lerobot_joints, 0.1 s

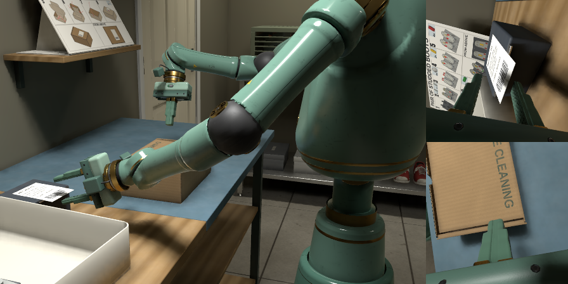R joints 52 15 -32 61 97 -114 -30, 554 -132 152, -5 45 -89, 100 1 -4, 0. L joints 41 38 -70 71 -27 -43 27, 630 315 91, 95 10 -31, -31 2 -95, 44. Torso joints 448. Base. Camera 26 1142 487, 28 -92 -28, -96 -29 1
{"right_j1.pos": 52.1, "right_j2.pos": 14.5, "right_j3.pos": -32.3, "right_j4.pos": 60.7, "right_j5.pos": 96.7, "right_j6.pos": -113.6, "right_j7.pos": -30.3, "right_grip.pos": 0, "left_j1.pos": 41.0, "left_j2.pos": 38.2, "left_j3.pos": -69.6, "left_j4.pos": 71.0, "left_j5.pos": -26.7, "left_j6.pos": -43.2, "left_j7.pos": 26.8, "left_grip.pos": 40, "t1.pos": 448.5, "forward.pos": 0.0, "left.pos": 0.0, "turn_left.pos": 0.0}

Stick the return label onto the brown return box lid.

{"right_j1.pos": 52.1, "right_j2.pos": 14.5, "right_j3.pos": -32.3, "right_j4.pos": 60.7, "right_j5.pos": 96.7, "right_j6.pos": -113.6, "right_j7.pos": -30.3, "right_grip.pos": 0, "left_j1.pos": 40.9, "left_j2.pos": 38.0, "left_j3.pos": -69.5, "left_j4.pos": 71.1, "left_j5.pos": -26.2, "left_j6.pos": -43.6, "left_j7.pos": 26.6, "left_grip.pos": 11, "t1.pos": 448.4, "forward.pos": -0.1, "left.pos": 0.0, "turn_left.pos": 0.0}
